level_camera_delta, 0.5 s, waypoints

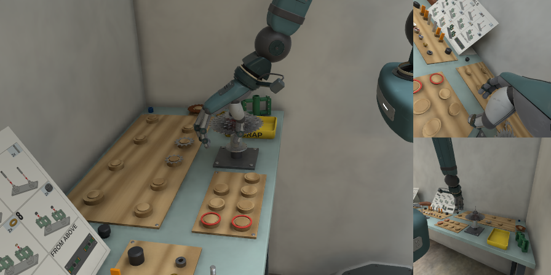R 13 407 820, -1 100 0, -100 -1 -8, 50, tips 15 16 124, 24 81 126, 7 80 125. Base. Camera 533, -2 44 90, 100 5 0

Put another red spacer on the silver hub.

R472574385499476501504t500497500i500500500m500501500 B500500500
